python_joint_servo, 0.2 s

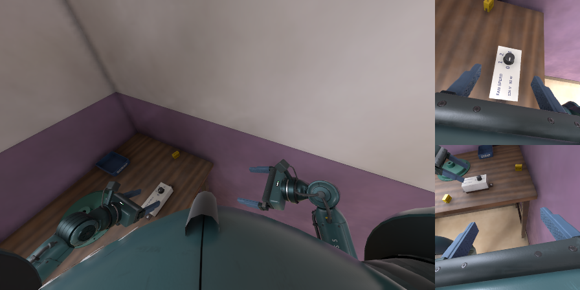R joints -22 7 7 136 -124 79 -57, 327 -125 185, 44 71 -55, 87 -49 6, 110. L joints -33 45 -3 125 42 -38 170, 343 245 94, 60 -39 -70, -54 -84 1, 89. Torso joints 493. Base. Camera 108 -6 639, 66 -5 -75, -7 -100 0
right.servo_j([-0.389, 0.122, 0.124, 2.365, -2.162, 1.382, -0.988])
right.gripper.move(0.110)
left.servo_j([-0.572, 0.782, -0.053, 2.187, 0.741, -0.655, 2.960])
left.gripper.move(0.089)
torso.move(0.493)
base.move(0.000, 0.000, 0.000)

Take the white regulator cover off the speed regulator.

right.servo_j([-0.387, 0.122, 0.124, 2.367, -2.162, 1.385, -0.985])
left.servo_j([-0.534, 0.690, -0.061, 2.156, 0.705, -0.701, 2.915])
left.gripper.move(0.081)
